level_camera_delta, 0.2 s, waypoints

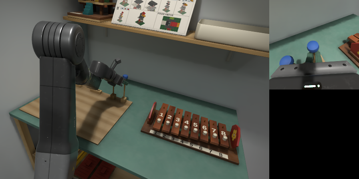R -14 461 839, 59 58 56, 69 0 -72, 7. Base. Camera 606, 5 51 86, 100 -9 0

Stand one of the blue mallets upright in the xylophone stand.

R503476499500500500494 B500500500
